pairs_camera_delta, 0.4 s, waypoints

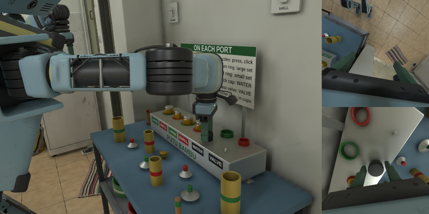R 157 95 853, 7 95 30, -39 30 -87, 53. L -441 -224 1187, 6 95 31, -66 -19 73, 110. Base. Camera 463, -7 -95 -30

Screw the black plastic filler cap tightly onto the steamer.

R: position x=-2 y=+0 z=-1 rotation rx=-1.2 ry=-16.3 rz=-5.2 | L: position x=+0 y=+0 z=+0 | base forward=+0 left=+0 turn_left=+0.0
